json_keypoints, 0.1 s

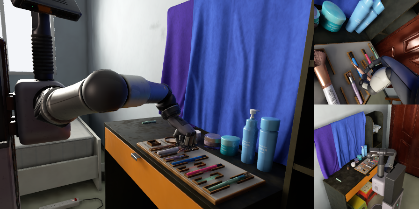R 424 -344 796, 1 1 -100, 31 -95 -1, 0, tips 15 30 90, 16 45 91, 6 38 54, -8 35 49. Base. Camera 6 -849 1061, 51 84 -18, 86 -51 3
{"arm": {"points": [423.0, -345.6, 915.9, 421.0, -334.4, 796.0, 427.2, -353.4, 795.8], "thumb": [14.6, 29.6, 89.9], "index": [16.2, 45.0, 91.4], "middle": [5.6, 37.8, 54.0], "ring": [-8.3, 34.9, 48.9]}, "base": [0.0, 0.0, 0.000]}

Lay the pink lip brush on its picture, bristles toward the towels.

{"arm": {"points": [409.9, -387.4, 903.4, 410.0, -377.6, 783.4, 409.8, -397.6, 783.5], "thumb": [14.9, 32.9, 88.6], "index": [16.8, 41.9, 89.9], "middle": [5.6, 37.8, 53.9], "ring": [-8.3, 34.9, 48.8]}}
